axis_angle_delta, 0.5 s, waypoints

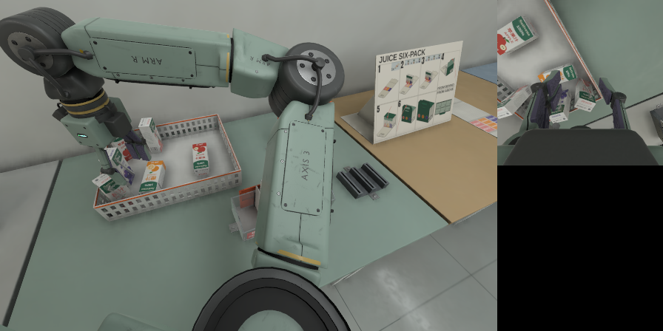R 453 356 991, 0 -1 -100, -100 -5 0, 66. Base. Head 15 48. Camera 232 20 1324, 65 17 -74, 26 -97 0

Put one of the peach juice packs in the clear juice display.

position: -1.7 8.1 -0.7; rotation: 0.00 -0.01 -1.00 25.7; gripper: 6.9
base: 0.0 0.0 0.0
head: 0.0 -0.1
